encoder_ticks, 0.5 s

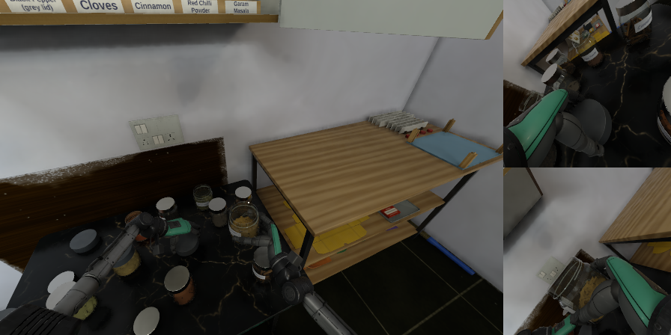R joints 0 18 -37 92 48 14 54, 467 21 897, 42 91 -1, 91 -42 1, 85, tips 15 -5 125, 21 95 125, 4 95 126, -13 95 122, -27 92 108. L joints 28 23 -19 51 66 -54 -70, 520 256 703, 0 0 -100, -61 79 0, 85, tips 15 4 125, 21 -95 125, 4 -96 125, -13 -91 122, -27 -89 109. Torso joints 334. Base. Head 0 36. Camera 108 0 1404, 79 0 -62, 0 -100 0
2043,2254,1630,3097,2596,2204,2668,85,15,-5,125,21,95,125,4,95,126,-13,95,122,-27,92,108,2362,2313,1832,2628,2805,1433,1249,85,15,4,125,21,-95,125,4,-96,125,-13,-91,122,-27,-89,109,334,0,0,2048,2047,2452

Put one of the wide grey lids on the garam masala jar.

2041,2254,1631,3099,2596,2203,2667,70,16,42,124,20,64,124,4,80,124,-13,88,122,-26,93,108,2262,2381,1843,2987,2621,1388,1689,70,17,-43,124,20,-62,123,4,-78,124,-13,-86,122,-27,-89,110,334,0,0,2048,2048,2452
